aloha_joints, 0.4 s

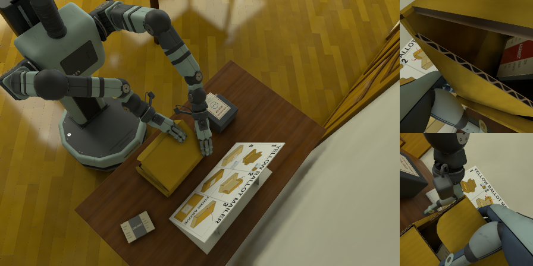R joints 133 -4 49 104 43 32 5, 573 45 114, 44 10 -89, 87 18 46, 81, tips 13 -10 103, 18 92 103, 3 92 104, -10 90 102. L joints 124 4 4 79 -24 0 -27, 671 100 60, 23 -16 -96, -80 54 -28, 81, tips 12 10 103, 17 -90 104, 3 -90 106, -10 -90 102. Torso joints 584. Base. Camera 886 -282 1184, -21 34 -92, 76 65 7
[2.173, 0.066, 0.063, 1.373, -0.417, 0.003, -0.471, 1.00, 0.012, 0.010, 0.103, 0.017, -0.090, 0.104, 0.003, -0.090, 0.106, -0.010, -0.090, 0.102, 2.317, -0.066, 0.848, 1.815, 0.752, 0.557, 0.090, 1.00, 0.013, -0.010, 0.103, 0.018, 0.092, 0.103, 0.003, 0.092, 0.104, -0.010, 0.090, 0.102, 0.584, 0.000, 0.000, 0.000]

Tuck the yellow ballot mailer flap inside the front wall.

[2.168, 0.065, 0.061, 1.376, -0.423, -0.004, -0.480, 0.89, 0.012, 0.010, 0.103, 0.020, -0.079, 0.108, 0.003, -0.089, 0.106, -0.010, -0.090, 0.102, 2.323, -0.028, 0.843, 1.730, 0.681, 0.382, -0.039, 0.43, 0.013, 0.029, 0.104, 0.017, 0.069, 0.108, 0.004, 0.078, 0.106, -0.010, 0.083, 0.103, 0.584, 0.000, 0.000, 0.000]
